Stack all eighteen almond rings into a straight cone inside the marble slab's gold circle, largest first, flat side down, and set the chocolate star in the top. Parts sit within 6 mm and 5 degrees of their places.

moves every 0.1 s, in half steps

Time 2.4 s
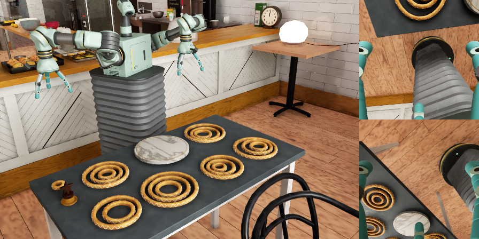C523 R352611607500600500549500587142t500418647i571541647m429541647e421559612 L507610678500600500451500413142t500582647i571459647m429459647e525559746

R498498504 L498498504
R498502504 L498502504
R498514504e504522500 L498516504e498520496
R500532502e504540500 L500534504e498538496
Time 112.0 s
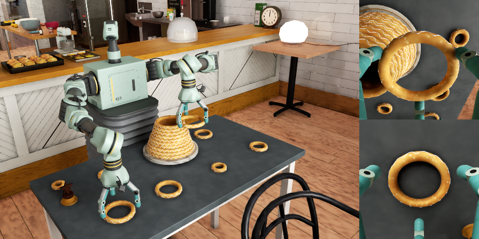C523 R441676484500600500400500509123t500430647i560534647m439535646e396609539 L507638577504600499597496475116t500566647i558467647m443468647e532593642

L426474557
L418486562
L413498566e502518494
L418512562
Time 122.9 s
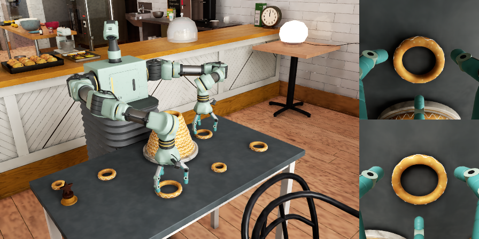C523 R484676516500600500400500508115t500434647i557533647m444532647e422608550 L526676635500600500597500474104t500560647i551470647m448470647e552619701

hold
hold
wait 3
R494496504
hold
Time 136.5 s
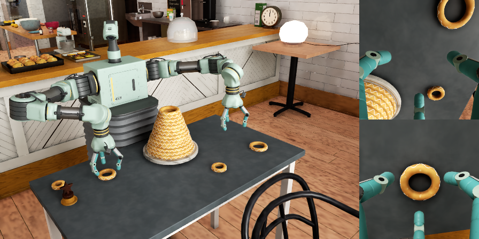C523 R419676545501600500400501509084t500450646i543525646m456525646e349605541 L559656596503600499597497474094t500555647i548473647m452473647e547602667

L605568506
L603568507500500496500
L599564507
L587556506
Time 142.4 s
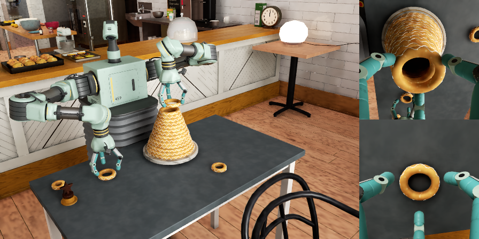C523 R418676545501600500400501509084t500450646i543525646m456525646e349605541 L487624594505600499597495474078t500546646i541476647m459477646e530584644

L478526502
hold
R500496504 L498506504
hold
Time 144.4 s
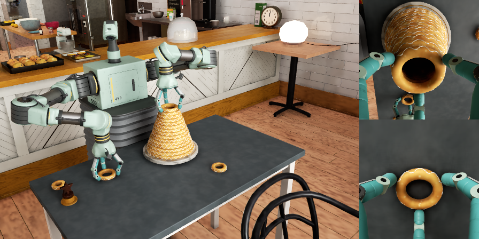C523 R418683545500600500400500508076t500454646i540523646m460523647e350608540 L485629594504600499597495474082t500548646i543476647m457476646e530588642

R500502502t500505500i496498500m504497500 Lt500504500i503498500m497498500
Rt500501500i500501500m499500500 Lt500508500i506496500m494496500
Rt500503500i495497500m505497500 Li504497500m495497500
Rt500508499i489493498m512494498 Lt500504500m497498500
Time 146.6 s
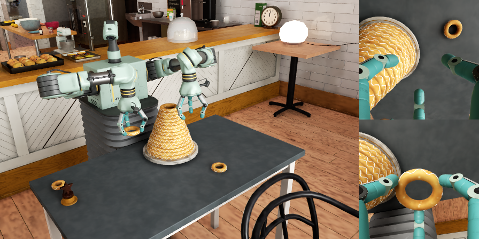C523 R447641566500600500400500508068t500458646i536520646m464521646e382584542 L511634573505600498589495454072t500546646i537479646m463478646e529587641

R579414562 L565596455498512498500
R579418562 L563596455498512498500
R579424562 L561598457498512498500
R574434559 L559598458498512500500
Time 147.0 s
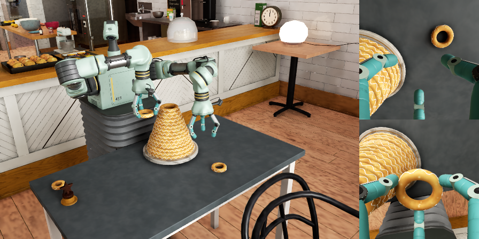C523 R461626577499600500400499508068t500458646i536520646m464521646e398573549 L523652564505600497585495447074t500545646i539478647m461477647e529598636

R572448557 L559596458500512498500
R570462555 L557592458500512498500
R568478555 L547580462498512498500
R566494553 L540566471498512498500
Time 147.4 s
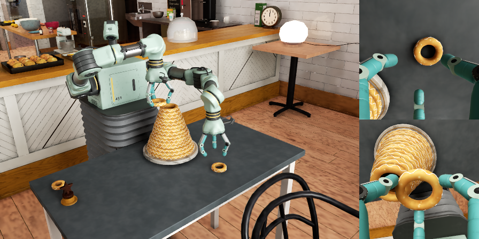C523 R475619587499600500400499508068t500458646i536520646m464521646e412568558 L533669556504600497580495441074t500545646i539478647m461477647e523609629

R558512548 L527546480498510498500
R547524539 L517528489498508498500
R530528524 L506512496
R513526511 L500502500
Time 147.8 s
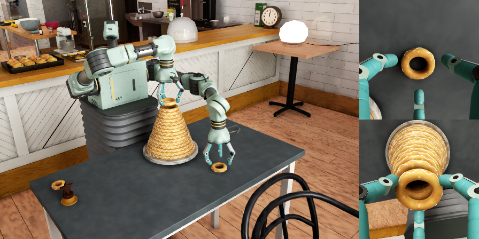C523 R484622594499600500400499508068t500458646i536520646m464521646e422570563 L538676553505600496577494437074t500545646i539478647m461477647e519614625

R502516504
R498506502500500498500
hold
hold
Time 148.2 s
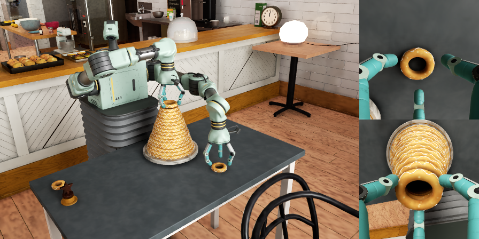C523 R485625594500600500400500508068t500458646i536520646m464521646e423571563 L538676553505600496577494437074t500545646i539478647m461477647e519614625

hold
Rt500511498m513492497
R496498500
R494498498 L494496504
hold
L494496502500502500500
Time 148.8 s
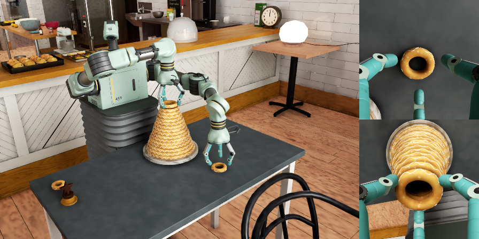C523 R485625594500600500400500508068t500458646i536520646m464521646e422571562 L537676553505600496577494437074t500545646i539478647m461477647e519614625

hold
hold
L496498504
R498498502 L496500504
R498502502 L496514504
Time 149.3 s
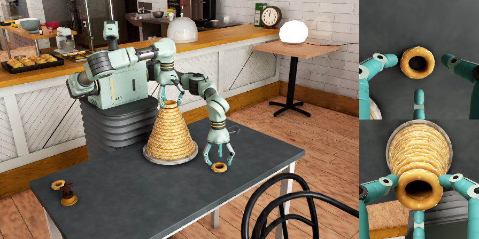C523 R484625594500600500400500508068t500458646i536520646m464521646e422571562 L537676553505600496577494436074t500545646i539478647m461477647e519614625

R498504500t500508499i490494498m510494498 L496530504i499501500m501501500
R498504500t500503500i497498500m503498500 L496536504t500496499i494503499m505504499
R498502500t500499500i501500500m499500500 L498530504t500497500i497502500m503502500
Rt500498500i502501500m498501500 L496518504t500497500i497502500m503502500
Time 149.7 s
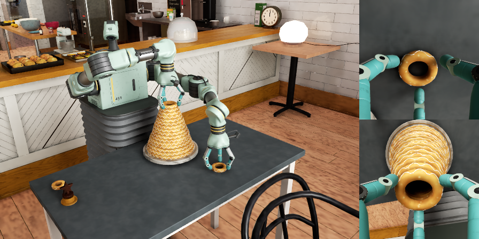C523 R485626594500600500400500508070t500456647i537521647m463521646e422572562 L537682553505600496577494436067t500542646i535480646m464480646e519617625

Rt500497500i502502500m498502500 L496508504t500494500i493504499m508504499
Rt500496500i503502500m497502500 L496502504t500496500i496502500m504502500
Rt500494500i506504500m494504500 L498500504t500496500i501500500m499499500
Rm495503500 Lt500498500i497502500m503501500
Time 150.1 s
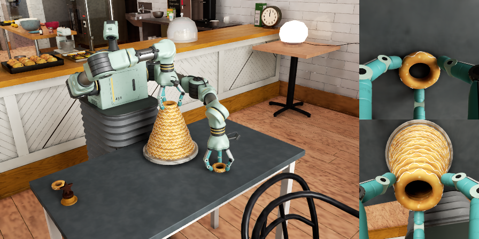C523 R484626594500600500400500508079t500452647i540523647m459523646e422572562 L537683553505600496577494436061t500539646i533481646m467481646e519618625

Lt500494499i491505498m509505498
Ri502501500 Lt500491498i486508496m515509496
Lt500490498i486508496
hold
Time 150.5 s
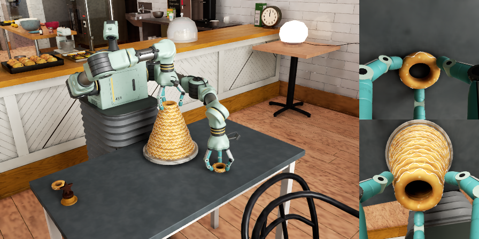C523 R484626594500600500400500508086t500449647i544525647m456525646e422572562 L537683553505600496577494436057t500537646i531482646m469482646e518618624

hold
R498488502 L496488504
R496474500500502500500 L496474504
R492456499 L491448509
R484444495500504500500 L483424515
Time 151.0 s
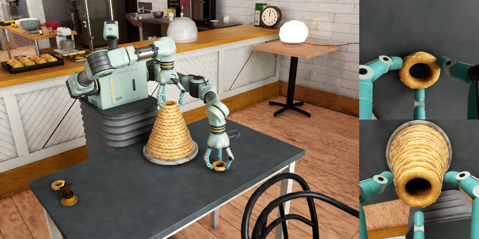C523 R484622593500600500400500509086t500449647i544525647m456525646e422570563 L537680553505600496577494436057t500537646i531482646m468482646e519616625

R465454485500504500500 L468406526e528452524
R446474472500504500500t500504500i496498500m504498500 L452396536e533448534
R425502457500504500500t500507500i494497500m506497500 L441392544
R412522448t500504500 L435392549
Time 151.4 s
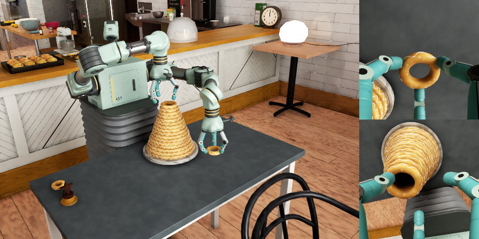C523 R476617589500600500401500511079t500453647i541524647m459524646e413567559 L530662559505600495577493436057t500537646i531482646m468482646e526606632

R404540443500504500500t500502500i498499500m502499500 L432394551
R399550441500504500500t500505500i496497500m504497500 L432394551
R400554443i496497500m504497500 L432392551
R400556443500504500500t500501500i499499500m501499500 L434392551
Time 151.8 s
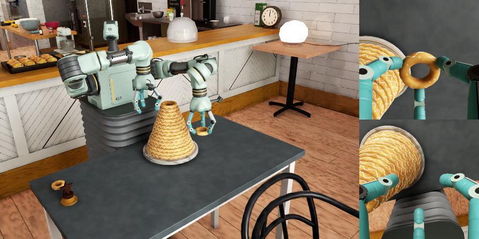C523 R459625578501600500401501513068t500458647i537521647m463521646e395573549 L518643568505600495577493436057t500537646i531482646m468482646e530594639

R402556445500504502500t500505499i493496499m507496499 L432394553
R402556445500504502500t500501500i499500500m501500500 L430398555t500490497m514506496
R402556445t500505499i494497499m506497499 L428406555
R402556443500504500500t500499500i501501500m499501500 L430416555
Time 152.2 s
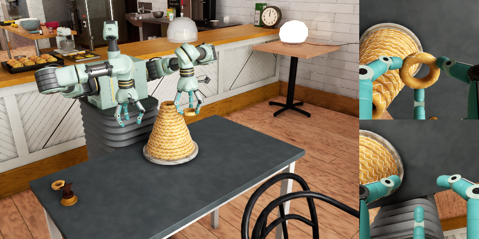C523 R441636568500600500401500515061t500461646i533519646m467519646e375581542 L506625577505600495577493436057t500537646i531482646m469482646e529581644

R402554445i502501500 L432432553
R404554445500504500500 L437448551
R404554445500504502500 L437470551e496490502
R404554445 L439488551
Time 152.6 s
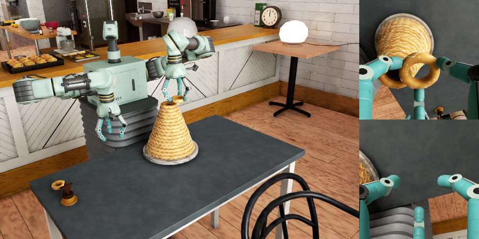C523 R423647558500600501402500518064t500460646i534520646m466520646e354590542 L494615586505600495577493436057t500537646i531482646m469482646e527575646

R404556445498504500500 L443510546
R404556445498504500500 L451522542
R404556445 L468528528
R404554445498504502500 L483526517
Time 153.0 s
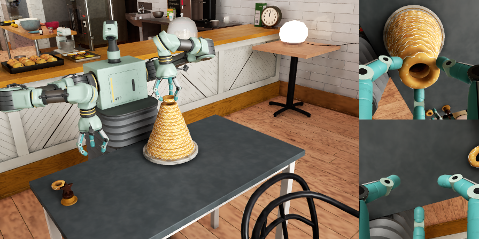C523 R405657547501600500402500520064t500460646i535520646m466520646e335600547 L485618593505600496577493436057t500537646i531482646m469482646e528578645

R404554445 L494518506
R404554445498504500500
R406554445500504500500
R408552447500504500500
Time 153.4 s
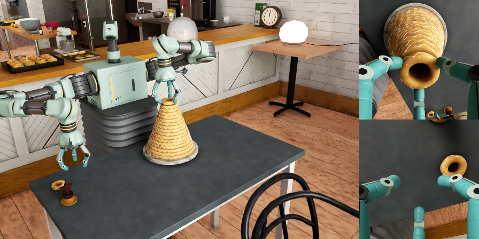C523 R387668537500600500403500522064t500460646i535520646m466520646e319608556 L484621594505600496577494436057t500537646i531482646m469482646e529580645

R420544454498504502500
R433536463498504502500
R454524475
R469514484
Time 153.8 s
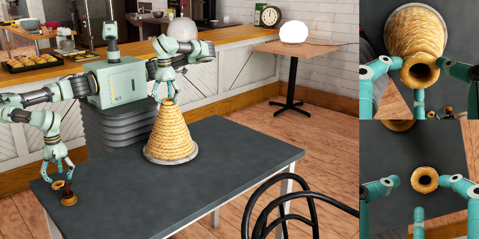C523 R375675529500600500403500525064t500460646i535520646m466520646e312612562 L484621594505600496577494436057t500537646i531482646m469482646e529580645

R485506493
hold
hold
R500496504
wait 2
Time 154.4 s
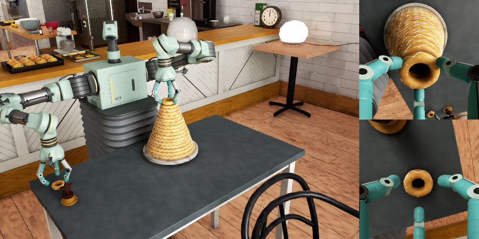C523 R373677528500600500403500525064t500460646i535520646m466520646e311613563 L484621594505600496577494436057t500537646i531482646m469482646e529580645

hold
R502496502 L502498504
R504494504 L504498504
hold
hold
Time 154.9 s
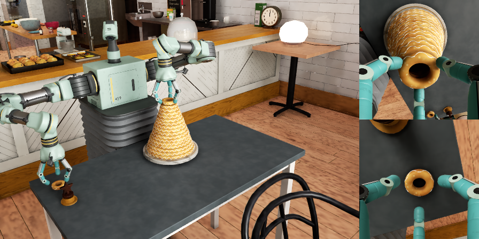C523 R373676528500600500403500525064t500460646i535520646m466520646e312613562 L484621594505600496577494436057t500537646i531482646m469482646e529580645

hold
hold
R500514502500502500500t500502500i497498500m502499500 L500500502
R500530502t500505499i493496499m507496499 L500504502t500493498i490505497m510506497
R498536504t500501500i498499500m502499500 L500506504t500498499i497502499m503502499
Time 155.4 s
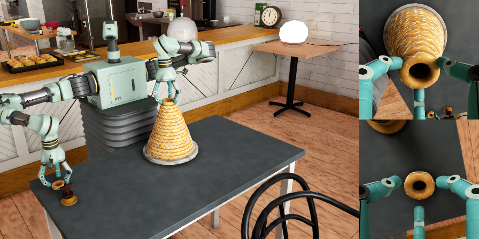C523 R373680528500600500403500526056t500463646i531518646m470518646e312613562 L484622594505600496577494436057t500537646i531482646m469482646e529580645

R498530502t500505500i494496499m506496499 Lt500501500i501500500m499500500
R500518502t500500501i499499501m500500501 L500500504t500502500i502499500m498499500
R500508502t500504499i494497499m505497499 Lt500503500i502498500m498498500
R500502502t500504501i500500501m498501501 Lt500504500i503498500m497498500
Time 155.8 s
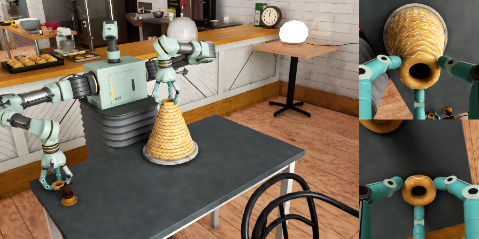C523 R373683528500600500403500526051t500466646i528516646m471516646e312614562 L484622594505600496577494436063t500541646i534480646m466480646e529581645

Ri501501501 Lt500506500i506497500m494496500
R500500504t500499500i499499500m501500500
Rt500503498i492495497m509495497 Li504498500
Rt500507497i486492495m514492495
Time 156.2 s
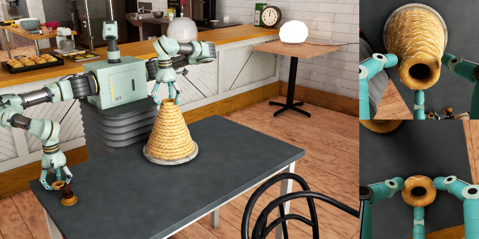C523 R373684528500600500403500526049t500467646i528515646m472516646e312614562 L484622594505600496577494436075t500546646i539478646m461477646e529581645

R500498502t500510497i486493495m514492496
Rm513493496
R500496502 L500496504i500499501
R500486502 L500486504
R502470504 L502474504500498502500
R509450507 L507460510502498502500
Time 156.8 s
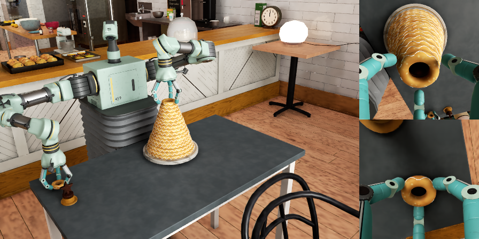C523 R373682528500600500403500526048t500467646i527515646m472515646e312614562 L485620594505600496577494436076t500546646i540477647m461477646e529579645

R519436515 L517454519
R540430527 L535462536
R561430540e536470471 L552478550500500502500
R582432550500500500500e551458460 L571494567
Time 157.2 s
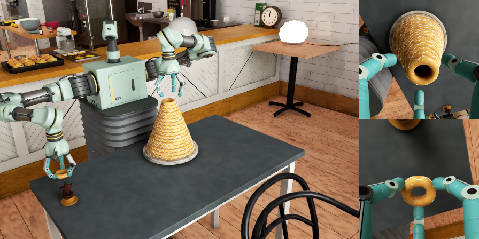C523 R379671532500600500403500526048t500468646i527515646m472515646e315611560 L490614599504600497577495437076t500546646i540477647m461477646e531575652

R594432557 L584506578502500502500
R599436563 L590512586
R599436563 L591514588502500502500
R599436563 L588514586
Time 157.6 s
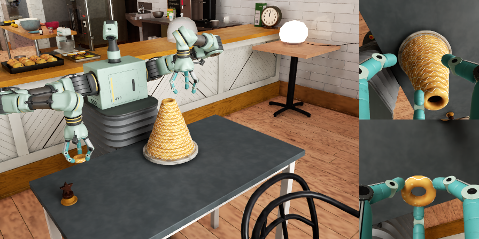C523 R397659542500600500403500525048t500468646i527515646m472515646e327602551 L506616613503600498577497437076t500546646i540477647m461477646e541578670

R599436563 L590514586502500502500
R599436563 L590514586
R601436561 L591514588
R601436561e615446478 L588514586502500502500
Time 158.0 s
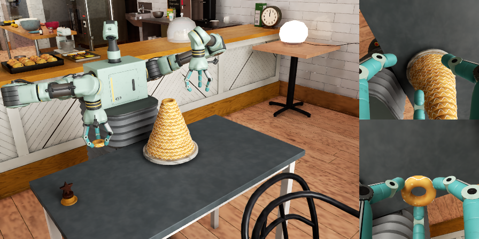C523 R415648553500600500403500526048t500468646i527515646m472515646e346593544 L522619628502600498577498437076t500546646i540477647m461477646e546582691

R599438563e617446485 L584512580
R599438563e618446493 L573512569
R599436561 L560508558502500500500
R599436561i488493496 L541506541
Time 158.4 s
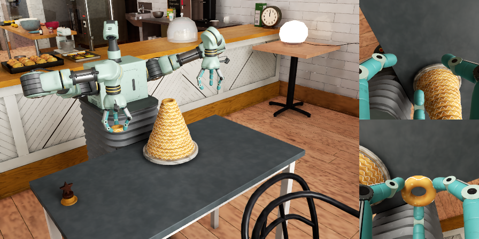C523 R433637564499600500403500526048t500468646i527515646m472515646e367583542 L537622641500600499577499437076t500546646i540477647m461477646e547585707

R597438561 L526502526
R597438561 L511500513
R597438561 L502498506500500500500
R597436561
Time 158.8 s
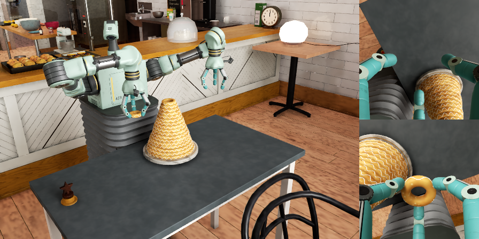C523 R452626574499600500403499526048t500467646i527515646m472515646e388574546 L540622644500600500577500436076t500546646i540477647m461477646e546586710

R597436561
R597438561
R595442559
R588454556
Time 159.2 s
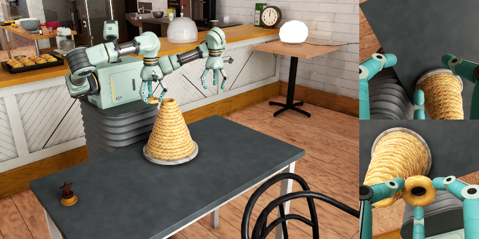C523 R470615585499600500403499526048t500467646i527515646m472515646e407566557 L541622644500600500577500436076t500546646i540477647m461477646e546586710

R580468550
R563496542
R546518531
R525530516
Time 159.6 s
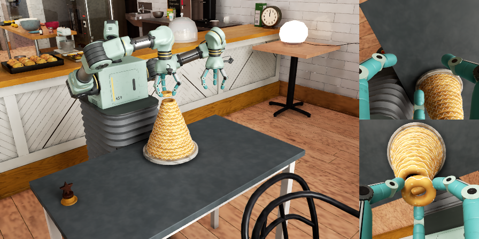C523 R483613593499600500403499525048t500467646i527515646m472515646e420564565 L541622644500600500577500436076t500546646i540477647m461477646e546586710

R511528507
R500518502
R496506500500500498500
R496500500
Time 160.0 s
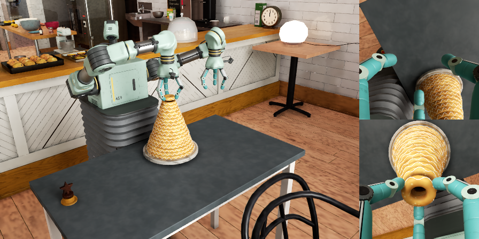C523 R485617594500600500403500526048t500467646i527515646m472515646e422567565 L540622644500600500577500436076t500546646i540477647m461477646e546586710

hold
hold
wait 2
L496496498
R492498499 L494496498
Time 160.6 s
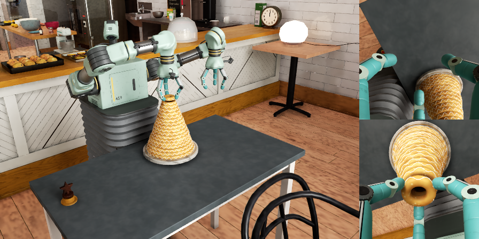C523 R485617594500600500403500525048t500467646i527515646m472515646e421567564 L540622644500600500577500436076t500546646i540477647m461477646e546586710

hold
R494498498 L496496498
hold
hold
hold
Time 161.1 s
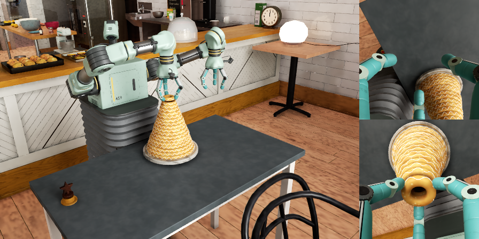C523 R484617594500600500403500525048t500467646i527515646m472515646e421567564 L540622644500600500577500436076t500546646i540477647m461477646e547586710

R496502500
R496506500t500507498i491495497m509494497
R496506500t500502499i497498499m503498499
Rt500499500i501500500m499500500
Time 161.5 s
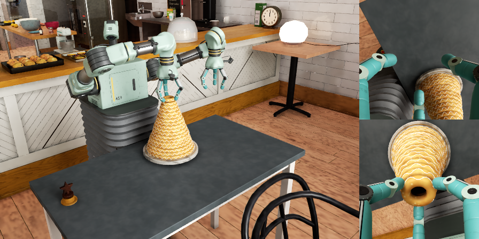C523 R484619594500600500403500525049t500466646i528515646m472516646e421568564 L540622644500600500577500436076t500546646i540477647m461477646e547586710

R496500502t500498500i502501500m498501500
R496496502t500497500i503502500m498502500
R496486502500502500500t500496500i503502500m497502500
R496474498500506500500t500495500i505504500m495503500
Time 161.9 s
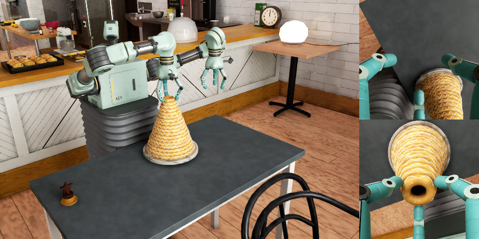C523 R484618594500600500403500526057t500462646i531517646m469518646e421567564 L540622644500600500577500436076t500546646i540477647m461477646e546586710

R487464491500512498500m496503500
R477462482500516498500m497502501
R455476463500518498500t500499501i502501501
R438500444500516498500t500503501i497498501m503498501
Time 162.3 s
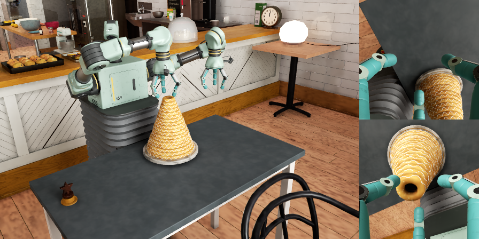C523 R480613589501600500406501535065t500460646i535520647m465520647e416564563 L540622644500600500577500436076t500546646i540477647m461477646e547586710

R423524429500516498500t500511500i490494500m511494500
R414538420500518498500t500512500i489494500m511494500
R410544418498518498500t500509500
R410544418498518498500t500504499i495497498m506497498
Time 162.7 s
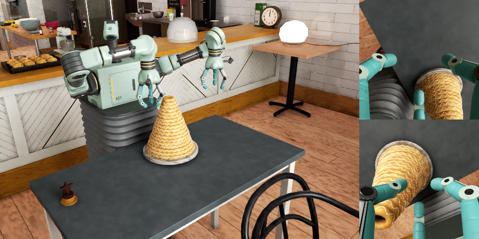C523 R465620575503600499411503545040t500472647i525514647m476514647e400569552 L540622643500600500577500436076t500546646i540477647m461477646e547586710

R412544420498518500500t500503500i497499500m503498500
R412544420500518500500t500503499i497498499m504498499
R410546420500518500500t500506498i492496497m507496497
R410546418498516498500t500501500i499499500m501499500
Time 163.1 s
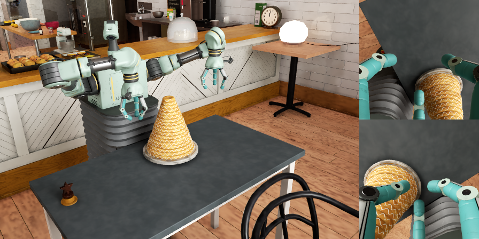C523 R449628561503600498417503555028t500477645i519511644m482511645e382576545 L540622644500600500577500436076t500546646i540477647m461477646e546586710

R410546418498516498500t500503500i496498499m505497499
R412544420498518498500t500499501i501501501m499501501
R412544420498518500500t500499501i502501501m497502501
R412544420498518500500i503502502
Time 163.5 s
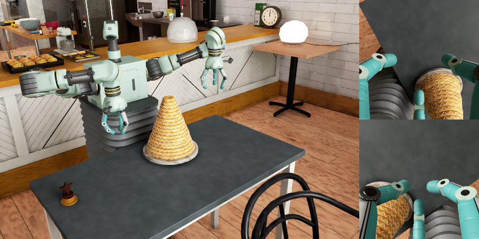C523 R433637546504600497423505564030t500476646i520511646m481511646e363584542 L540622643500600500577500436076t500546646i540477647m461477646e547586710

R412544420498518500500
R412546420498518498500
R412546420498518498500
R412546418498518498500
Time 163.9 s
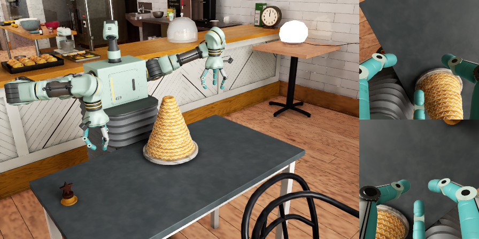C523 R417645531504600496431506572033t500476647i521512647m479512646e347591544 L540622643500600500577500436076t500546646i540477647m461477646e547586710

R412544418498518500500
R412544420498516500500 L498498502
R414544422498516500500
R418542426498518500500
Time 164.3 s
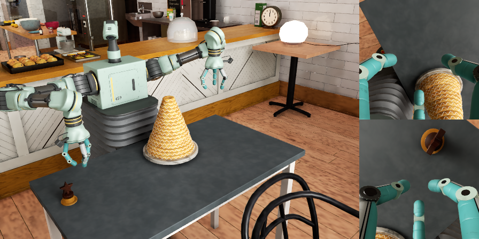C523 R401654516504600495439506579033t500476647i521512647m479512646e335598547 L540622643500600500577500436076t500546646i540477647m461477646e547586710

R427536435498518498500
R440530446496518498500
R457520461496514500500
R472512476498510500500
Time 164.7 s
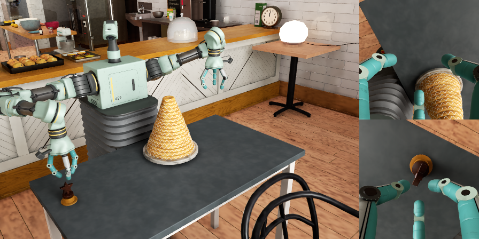C523 R391659507504600493447508585033t500476647i521512647m479512646e330603549 L540622643500600500577500436076t500546646i540477647m461477646e547586710

R487504489500506500500
hold
hold
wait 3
R500496504
